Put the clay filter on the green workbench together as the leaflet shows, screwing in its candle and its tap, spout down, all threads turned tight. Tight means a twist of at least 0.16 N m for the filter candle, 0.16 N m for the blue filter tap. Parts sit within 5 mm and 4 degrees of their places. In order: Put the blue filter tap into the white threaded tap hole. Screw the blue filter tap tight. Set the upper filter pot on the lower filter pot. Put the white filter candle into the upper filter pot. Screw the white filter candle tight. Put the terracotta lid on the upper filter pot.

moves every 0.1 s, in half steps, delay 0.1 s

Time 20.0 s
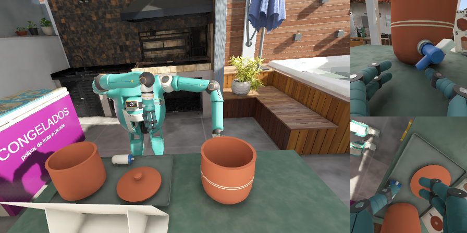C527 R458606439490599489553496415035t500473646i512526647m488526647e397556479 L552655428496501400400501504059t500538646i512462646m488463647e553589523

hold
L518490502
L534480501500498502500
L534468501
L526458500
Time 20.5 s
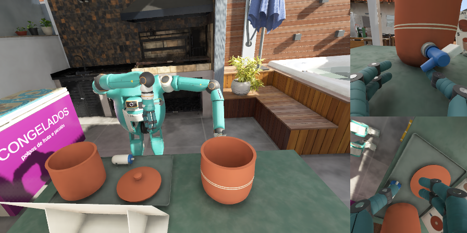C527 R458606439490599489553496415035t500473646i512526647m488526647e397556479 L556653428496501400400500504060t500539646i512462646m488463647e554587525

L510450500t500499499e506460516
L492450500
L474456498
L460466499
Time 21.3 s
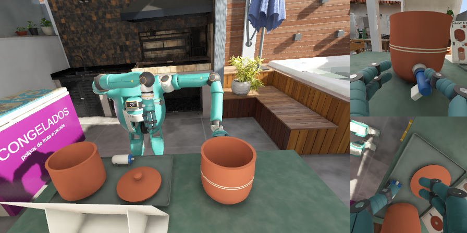C527 R458606439490599489553496415035t500473646i512526647m488526647e397556479 L547641428497501400400500503057t500537645i512462646m488463647e555579529

L484548500
L502552500
L522546500e492528478
L538536497
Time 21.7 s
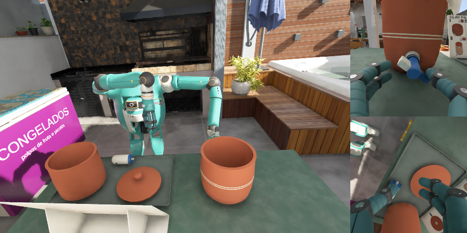C527 R458606439490599489553496415035t500473646i512526647m488526647e397556479 L545651429496501400400500504061t500540646i512462646m488463647e554586524

L548516497
L552500499t500499500
L548480497t500498499
L538466497t500497499
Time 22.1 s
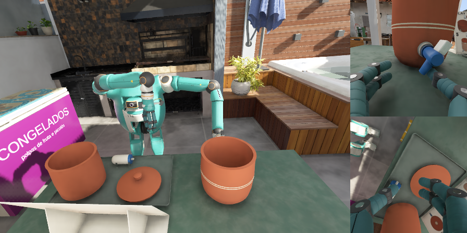C527 R458606439490599489553496415035t500473646i512526647m488526647e396556479 L555654428496501400400500504062t500541646i512462646m488463647e554587524

L520452498
L502448500t500497500
L482452500
L466460501
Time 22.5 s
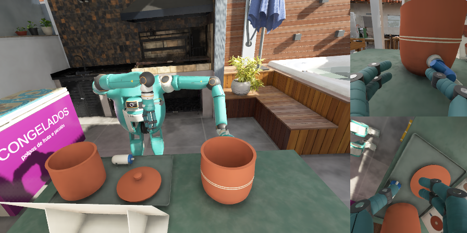C527 R458606439490599489553496415035t500473646i512526647m488526647e397556479 L558644428497501400400500503058t500537645i512462646m488463647e556580529

L454478501e500480506
L448494499t500502500e498492496
L450516499e496506486
L458534501t500503500e494520478
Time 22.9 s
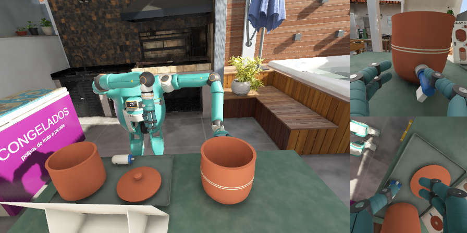C527 R458606439490599489553496415035t500473646i512526647m488526647e397556479 L549640428497501400400500503056t500536645i512462646m488463647e555578529

L474544500t500503500e492528472
L494552500t500503501
L512552500t500503501
L530540497
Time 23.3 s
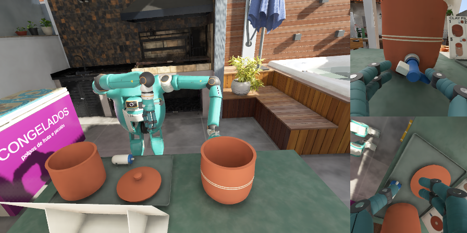C527 R458607439490599489553496415035t500473646i512526647m488526647e397556479 L544650428496501400400500504060t500540646i512462646m488463647e554585523

L544526497
L550510497t500499500
L550490497t500498499
L544474499t500497499
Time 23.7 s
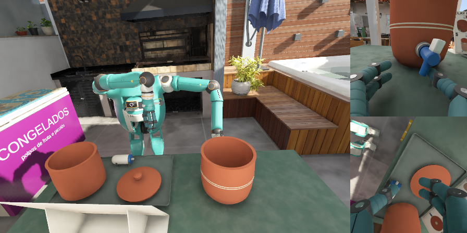C527 R458606439490599489553496415035t500473646i512526647m488526647e397556479 L553654427496501400400500504062t500542646i512462646m488463647e553588523

L530458499t500496499
L514450498
L492448498t500497500
L474456498
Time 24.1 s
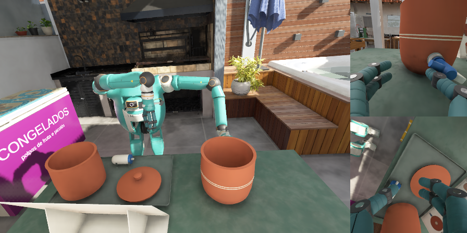C527 R458606439490599489553496415035t500473646i512526647m488526647e397556479 L559645427497501400400500503058t500538645i512462646m488463647e555581528

L460468501e502474512
L450486501t500501500e498482498
L450504501t500502500
L452524501t500503500
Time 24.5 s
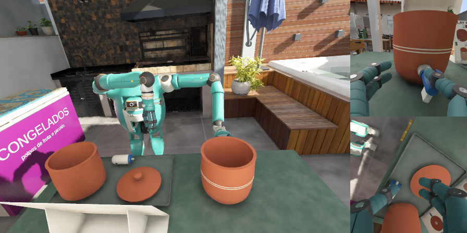C527 R458606439490599489553496415035t500473646i512526647m488526647e397556479 L550640427497501400400500503056t500536645i512462646m488463647e555578528

L466538501t500504501
L480548500
L496542500t500503501
L504530500t500496500i500504500m500504500
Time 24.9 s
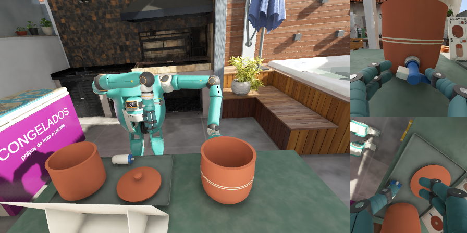C527 R458606439490599489553496415035t500473646i512526647m488526647e397556479 L544648427496501400400500504060t500539646i512462646m488463647e554584524

L498510500500500506500t500500499i500512500m500512500
L492494500502500516500i500512500m500512500
L490486500502500526500t500495500i500502500m500502500
L492484500501500534500t500485498i500505499m500505499
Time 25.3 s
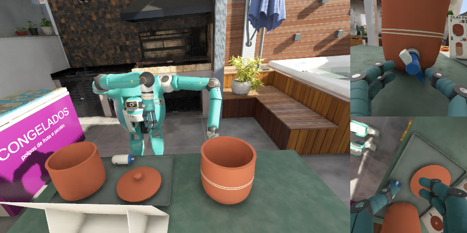C527 R458606439490599489553496415035t500473646i512526647m488526647e397556479 L543649427496501400400492504050t500539645i512472647m488472647e554584524

L494486500501500536500t500497500i500503500m500503500
L498488500501500536500t500495500
L500490500501500538500i500501500m500501500
L500496500503500538500t500487497i500507498m500507498e500494500
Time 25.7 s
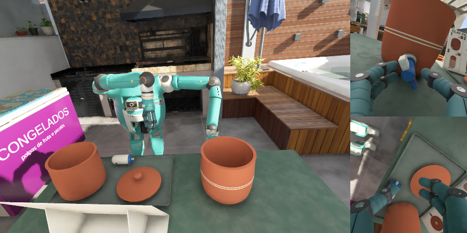C527 R458606439490599489553496415035t500473646i512526647m488526647e397556479 L542646427496501400406465503039t500531645i512475646m488475647e555583526

L498502500503500536500t500498500i500501500m500501500
L496506498501500534500t500496499i500504499m500504499
L498506500500500522500t500503502i500497501m500497501
hold
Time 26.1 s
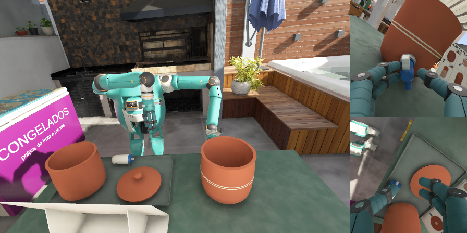C527 R458606439490599489553496415035t500473646i512526647m488526647e397556479 L541647427496501400418442502030t500525644i512478646m488478646e555583526

hold
hold
L500498502502502506500t500498499i500501500m500501500
L500498504502502512500t500493498i500505499m500505499
